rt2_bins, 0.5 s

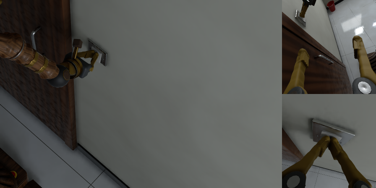R 570 -300 1258, 85 7 -53, 9 -100 0, 0. L 418 51 1321, 5 -87 -49, -98 6 -19, 100. Camera -56 -851 2675, 40 21 -89, 64 -76 11

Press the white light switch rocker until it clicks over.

0 88 127 141 128 128 128 153 128 128 128 128 128 128 0
